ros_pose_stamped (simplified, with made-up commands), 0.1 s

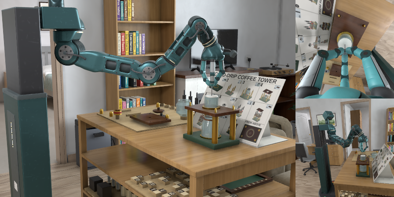R 540 -362 1073, 1 0 -100, -97 23 -1, 6, tips 0 -10 152, 10 6 152, -10 6 152. Base. Camera -503 -1444 1273, 55 82 -18, 83 -56 -1
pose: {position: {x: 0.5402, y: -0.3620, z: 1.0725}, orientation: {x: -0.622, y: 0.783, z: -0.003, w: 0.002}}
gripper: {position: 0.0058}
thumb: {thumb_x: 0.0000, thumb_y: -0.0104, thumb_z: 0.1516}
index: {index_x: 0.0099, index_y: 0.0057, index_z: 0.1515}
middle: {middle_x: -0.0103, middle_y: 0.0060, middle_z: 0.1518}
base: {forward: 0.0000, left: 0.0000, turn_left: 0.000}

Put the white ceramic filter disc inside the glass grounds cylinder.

pose: {position: {x: 0.5401, y: -0.3620, z: 1.0697}, orientation: {x: -0.622, y: 0.783, z: -0.003, w: 0.003}}
gripper: {position: 0.0000}
thumb: {thumb_x: 0.0000, thumb_y: 0.0039, thumb_z: 0.1437}
index: {index_x: -0.0081, index_y: -0.0047, index_z: 0.1394}
middle: {middle_x: 0.0087, middle_y: -0.0060, middle_z: 0.1388}
